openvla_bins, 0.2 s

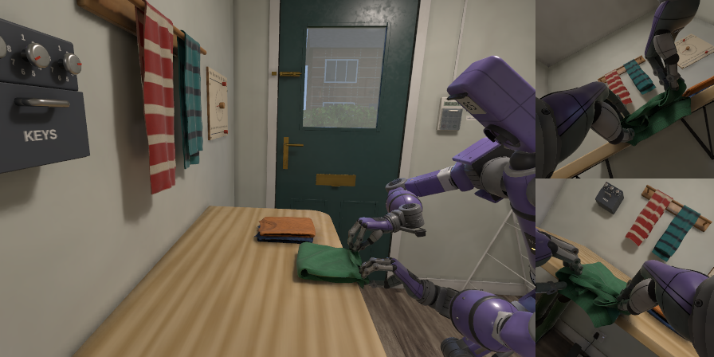R 283 225 914, -59 80 6, -79 -56 -24, 0, tips 14 40 125, 22 50 125, 4 50 126, -12 47 122. L 278 276 803, -92 24 31, 30 94 14, 23, tips 15 -28 124, 21 -66 125, 4 -66 125, -13 -64 122. Base. Camera 449, 2 -98 -21

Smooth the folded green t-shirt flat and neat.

128 128 128 128 128 128 1 128 128 128 128 128 128 128 128 128 128 128 128 127 126 128 128 128 128 41 128 127 128 128 130 128 128 131 128 128 130 128 128 128 128
